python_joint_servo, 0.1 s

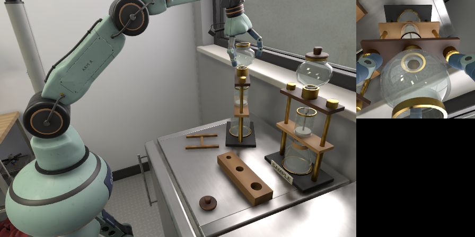R joints -4 41 41 -2 82 -25, 676 34 354, 19 -2 -98, 86 48 16, 97, tips 0 -57 146, 49 28 147, -49 29 147. Torso joints 314. Base. Camera 197 -715 589, 23 85 -48, 94 -32 -11
arm.servo_j([-0.064, 0.721, 0.717, -0.041, 1.428, -0.438])
arm.gripper.move(0.097)
arm.move_thumb(0.000, -0.057, 0.146)
arm.move_index(0.049, 0.028, 0.147)
arm.move_middle(-0.049, 0.029, 0.147)
torso.move(0.314)
base.move(0.000, 0.000, 0.000)

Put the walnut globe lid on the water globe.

arm.gripper.move(0.102)
arm.move_thumb(0.000, -0.059, 0.146)
arm.move_index(0.052, 0.030, 0.147)
arm.move_middle(-0.051, 0.030, 0.147)
